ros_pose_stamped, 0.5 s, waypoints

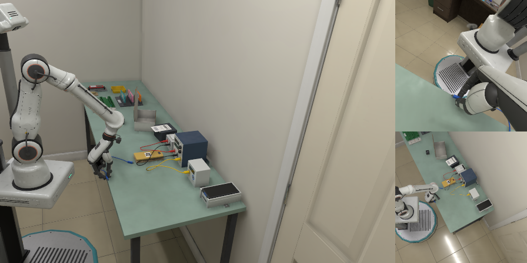R 368 126 18, 31 5 -95, -88 -37 -30, 0, tips 21 62 175, 22 84 177, 9 64 89, -14 61 80, -31 59 73. Base. Camera 762 -1201 962, 3 90 -44, 100 1 9
pose: {position: {x: 0.3678, y: 0.1265, z: 0.0183}, orientation: {x: -0.819, y: 0.551, z: -0.114, w: 0.108}}
gripper: {position: 0.0000}
thumb: {thumb_x: 0.0213, thumb_y: 0.0619, thumb_z: 0.1755}
index: {index_x: 0.0223, index_y: 0.0842, index_z: 0.1770}
middle: {middle_x: 0.0088, middle_y: 0.0637, middle_z: 0.0890}
ring: {ring_x: -0.0142, ring_y: 0.0611, ring_z: 0.0800}
little: {little_x: -0.0313, little_y: 0.0593, little_z: 0.0726}
base: {forward: 0.0000, left: 0.0000, turn_left: 0.000}

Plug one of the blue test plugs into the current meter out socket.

pose: {position: {x: 0.3677, y: 0.1285, z: 0.0163}, orientation: {x: -0.819, y: 0.551, z: -0.114, w: 0.111}}
thumb: {thumb_x: 0.0263, thumb_y: 0.0979, thumb_z: 0.1575}
index: {index_x: 0.0294, index_y: 0.0481, index_z: 0.1610}
middle: {middle_x: 0.0088, middle_y: 0.0632, middle_z: 0.0904}
ring: {ring_x: -0.0144, ring_y: 0.0613, ring_z: 0.0802}
little: {little_x: -0.0307, little_y: 0.0591, little_z: 0.0728}
base: {forward: 0.0002, left: 0.0002, turn_left: 0.000}
